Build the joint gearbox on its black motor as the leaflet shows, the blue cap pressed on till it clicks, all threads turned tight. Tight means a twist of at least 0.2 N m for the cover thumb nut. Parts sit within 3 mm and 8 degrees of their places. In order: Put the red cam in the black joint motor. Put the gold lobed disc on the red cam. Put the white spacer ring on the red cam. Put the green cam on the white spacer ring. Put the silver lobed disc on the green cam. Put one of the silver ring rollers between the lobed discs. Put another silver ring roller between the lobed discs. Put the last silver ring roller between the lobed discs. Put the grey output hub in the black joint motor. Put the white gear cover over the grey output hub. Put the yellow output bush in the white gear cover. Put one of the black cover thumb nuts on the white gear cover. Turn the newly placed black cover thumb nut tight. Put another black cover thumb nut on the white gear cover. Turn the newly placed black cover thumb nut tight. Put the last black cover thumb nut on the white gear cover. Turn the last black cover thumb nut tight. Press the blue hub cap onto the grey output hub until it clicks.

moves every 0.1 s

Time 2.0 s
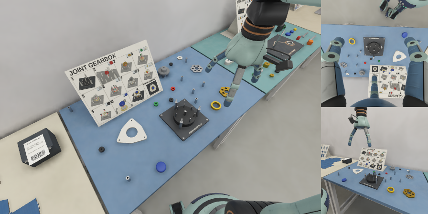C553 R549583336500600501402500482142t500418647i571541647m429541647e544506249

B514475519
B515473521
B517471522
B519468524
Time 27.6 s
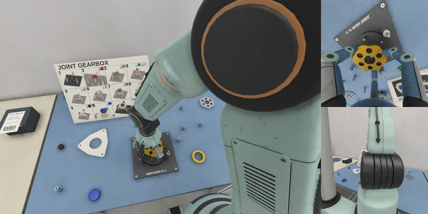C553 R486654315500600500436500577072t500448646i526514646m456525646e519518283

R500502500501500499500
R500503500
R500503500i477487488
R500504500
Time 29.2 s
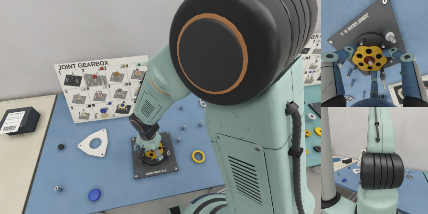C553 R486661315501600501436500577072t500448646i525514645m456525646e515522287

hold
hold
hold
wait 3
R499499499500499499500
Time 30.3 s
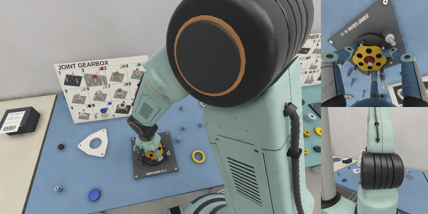C553 R485662315503600502435500576072t500448646i525514645m456525646e514522287

R500503500
R500503500i478487490m527486494
R500503500
hold
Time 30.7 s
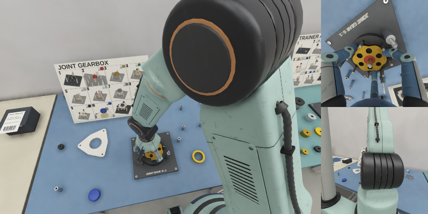C553 R485663315502600502435500576072t500448646i526514645m456525646e513523288

R500501500t500515499i483489493m520489497
Rt500505500i494496498m507496500
Rt500499500i501501500m499500500
Rt500497500i503502500m497502500
Rt500495500i504503500m496503500
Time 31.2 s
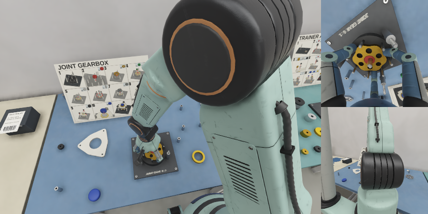C553 R485663315502600502435500576077t500445646i527515645m453526647e513523288

Rt500493500i519512501m494504500
Rt500496500i526515501m496503500
Rt500502500i528516500m501500500
R500500500t500505500i523514499
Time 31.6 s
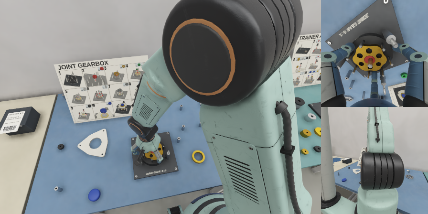C553 R485663315502600502435500576101t500442646i551529646m450529647e513523288

Ri504503500m503498500
Ri494497501m502499500
Ri491495501
Ri494496501
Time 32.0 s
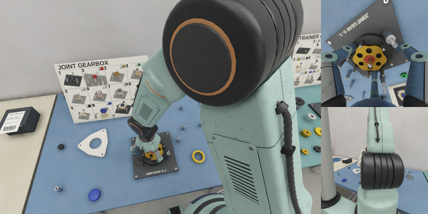C553 R485663315503600502435500576095t500445646i549529646m452528647e513523288

hold
R500498500
R500486500
R500472501
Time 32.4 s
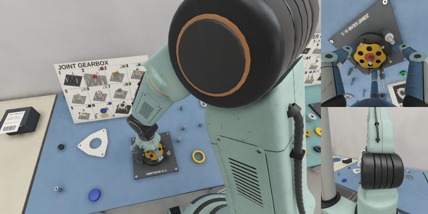C553 R486659315503600502435500576094t500445646i548527647m452527647e515522286

R502459503
R505455509500502500500t500504500i495497500m505497500
R514468524501505500500t500510500i490494500m510494500
R522488539502507500500i490494500m510494500
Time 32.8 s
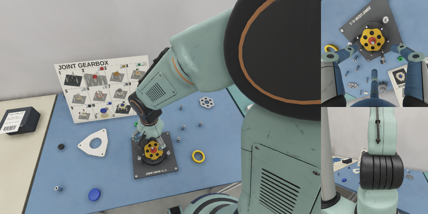C553 R490644323502600503439499579081t500451646i542524647m458524647e525515279

R526501547503508500500t500511500i490494500m510494500
R527507548503508500500t500511500i489494500m510494500
R528509548503509500500t500511500i489494500m511494500
R528510548504509501500t500511500i489494500m511494500
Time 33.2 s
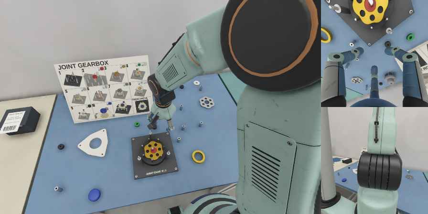C553 R502646343502600506450496586054t500464646i530517647m470517647e528518287

R528510548504509501500t500512500i489494500m511494500
R528510548504509500500t500511500i489494500m511494500
R527510548504509500500t500510500i495497500m505497500
R527509547504508501500t500505500i495497499m505497499
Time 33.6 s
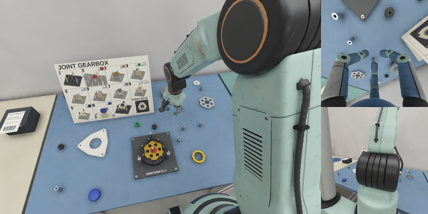C553 R514650363501599510461491592029t500478646i520511647m480512647e531524298

R528510548504508501500t500501500i498499499m502499499
R527510547503509501500t500503498i492495497m507496497
R527510548503509501500t500501500i500499500m500499500
R527510547504508501500t500505499i495497498m505497498
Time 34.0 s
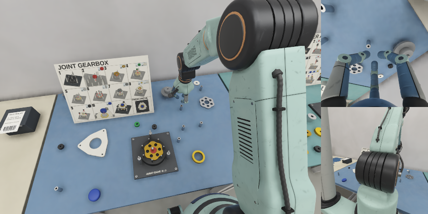C553 R526654384501599514474487596022t500480646i515509646m484509645e535533310

R527510547504508501500t500508497i491495495m509495495
R528509547504509501500t500499501i501501501m498501501
R528509548504509501500t500497502i505503503m496502503
R527510547504508501500i507504504m494504504
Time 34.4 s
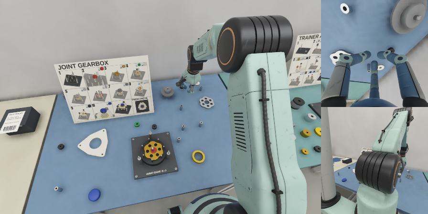C553 R538657404501598518486482597021t500481646i515509646m484509646e540544321

R526510547504508502500
R527510548504509502500
R527510548504509502500
R525510544503508502500
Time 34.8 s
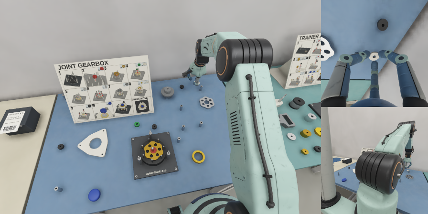C553 R550661425501598522499478598023t500480647i517510647m483510647e546561331

R520511535503506501500
R513510522503503501500
R506506511502502500500
R502502504
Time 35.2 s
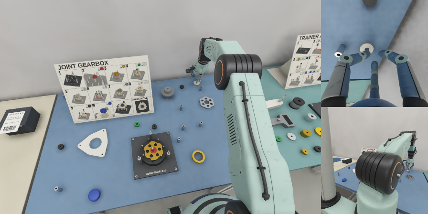C553 R555664433501597524504476597024t500480647i517510647m483510647e550574336

hold
hold
R502507502
R503513504
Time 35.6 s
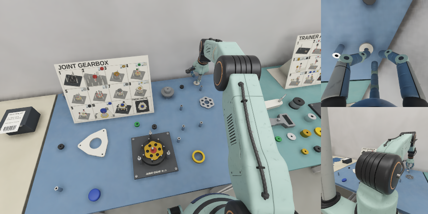C553 R555666434501597524504476597024t500480647i517510647m483510647e550576337

R503514503
R500509500
R497505497
R494502494
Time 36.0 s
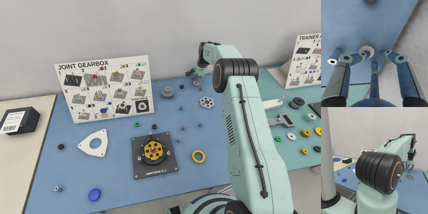C553 R555670434501597525504475597023t500480647i517510647m483510647e550578337

R491500491
R489500488
R488500486
R487500486
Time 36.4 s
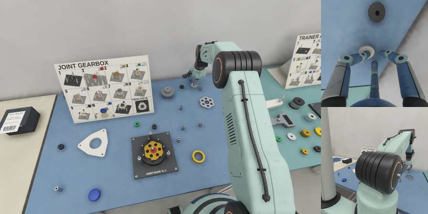C553 R550670428501597525504475597023t500481647i517510647m483510647e548571335

R488500488
R491499491
R495492495t500499500
R498486498499500500500
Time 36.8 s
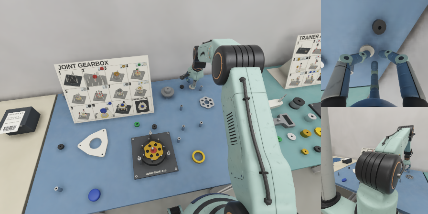C553 R547667425501597525504475597024t500480647i517510647m483510647e546566333

R499486497493500501500
R500490493487500501500
R500495492484500500500
R500497493484500500500
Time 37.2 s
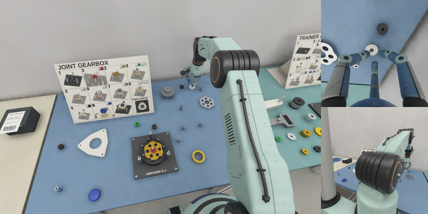C553 R546664422500600506504494600024t500480647i517510647m483510647e546571335

R500499495490500500500
hold
R500500499499500500500
hold
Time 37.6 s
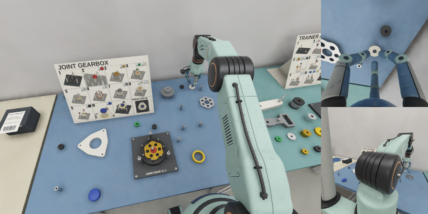C553 R546663421500600500504500600024t500480647i517510647m483510647e546577337

hold
Rm499500500
Rt500491503i508505503m492504503
Rt500475505i525515505m475514505
Rt500455504i541524503m457524503
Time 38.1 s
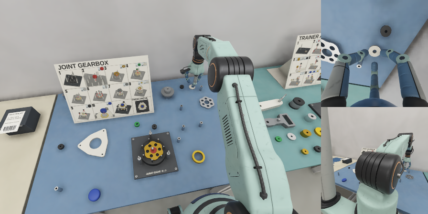C553 R546663421500600500504500600042t500470650i525514650m475514650e546577337

Rt500451499i542524498m455526498
Rt500465495i533519494m467519494
Rt500480495m483510495
Rt500491496
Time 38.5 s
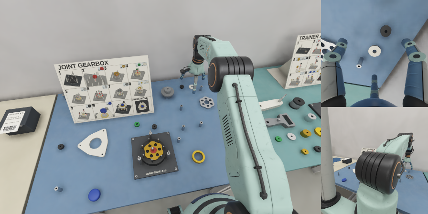C553 R546663421500600500504500600142t500422648i568539648m431539648e546577337

Rt500495498
hold
Rt500506501i495497500m505497500
Rt500514500i489494500m511494499
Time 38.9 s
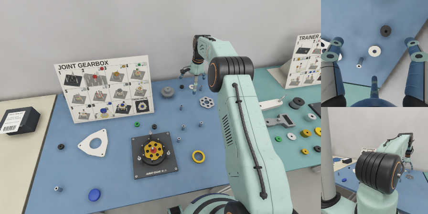C553 R546663421500600500504500600142t500418646i570540647m430540647e546577337

Rt500513500i490494500m510495499
Rt500509499i490494499m509495499
Rt500506500i490494500m510494500
Rt500505500i490494500m511494500
